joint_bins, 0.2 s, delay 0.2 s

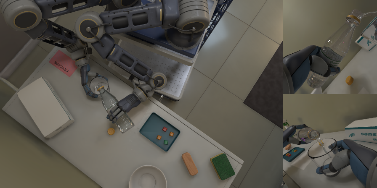R joints 36 61 3 140 109 75 -126, 542 -109 51, 12 92 -38, 99 -13 0, 69, tips 12 -2 104, 18 80 105, 3 80 105, -10 79 102. L joints -64 88 -52 143 23 -108 64, 630 2 98, 73 -33 -60, -53 28 -80, 40, tips 14 -16 104, 17 -70 106, 4 -66 106, -10 -69 102. Torso joints 543. Camera 688 136 1025, -19 -7 -98, -38 92 1

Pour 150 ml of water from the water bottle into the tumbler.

128 128 128 128 128 128 128 171 128 128 128 128 128 128 128 128 128 128 128 128 128 129 127 129 129 127 126 75 128 127 127 128 130 128 128 131 128 128 128 128 128
